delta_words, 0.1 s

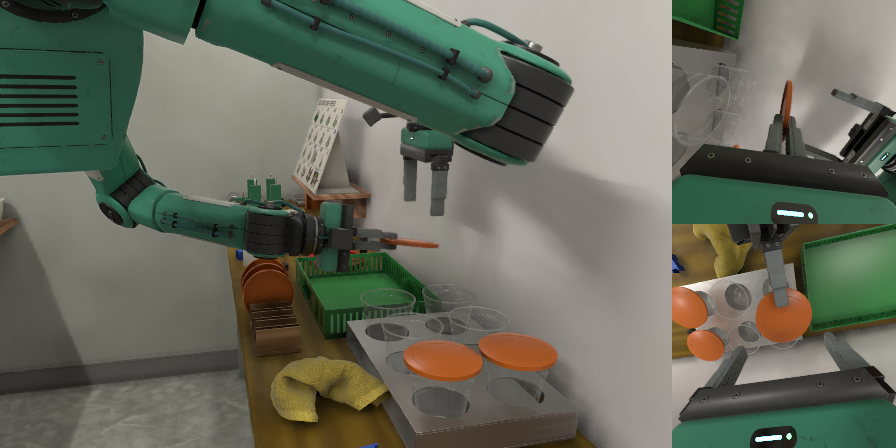R 148 176 897, 0 100 1, -23 -1 97, 110. L 91 244 889, 97 13 22, 8 -98 19, 6. Base. Camera 452, 0 23 97, 100 0 0

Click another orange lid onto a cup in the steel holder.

R right 0 L right 12 up 2 near 6 tipaway 8 cw 1 tipright 4 open 1 B500500500
